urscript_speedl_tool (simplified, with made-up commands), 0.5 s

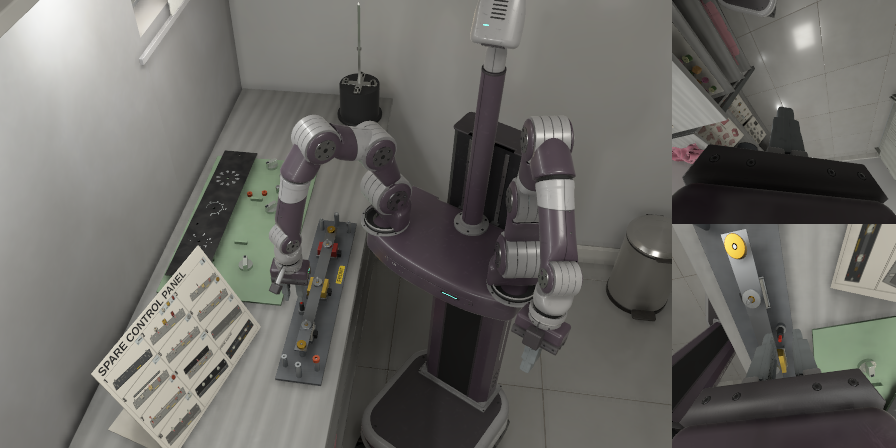R -155 1377 1167, 2 100 4, -99 1 16, 26. L 351 1166 794, -14 98 -16, 78 0 -63, 0. Base. Camera 2309, -2 69 72, 100 3 0

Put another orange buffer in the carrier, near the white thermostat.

right: speedl(in_tool([-0.248, 0.130, 0.013, 0.01, -0.08, 0.00]), a=5)
right: rq_move(186)
left: speedl(in_tool([0.001, 0.000, 0.000, 0.00, 0.00, 0.00]), a=5)
left: rq_move(255)
set_base([0.000, 0.000, 0.000])
